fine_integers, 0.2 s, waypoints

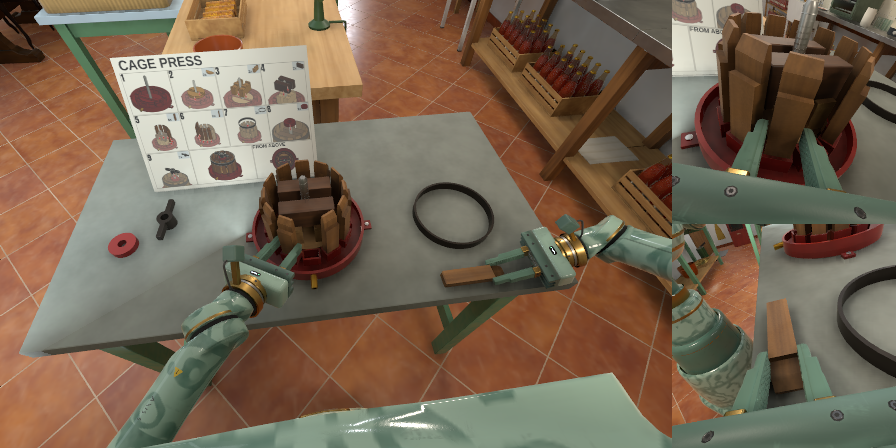R 362 -378 16, 0 91 -41, 100 0 0, 29. L 441 45 77, 82 -47 -33, -50 -87 0, 35. Base. Camera 122 -10 592, 57 -8 -82, -13 -99 0
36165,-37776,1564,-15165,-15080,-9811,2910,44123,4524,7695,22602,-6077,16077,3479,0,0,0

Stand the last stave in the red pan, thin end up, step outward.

36133,-37716,2117,-15158,-15109,-9852,21,43500,5010,7953,22605,-6074,16071,3479,-2,-15,4
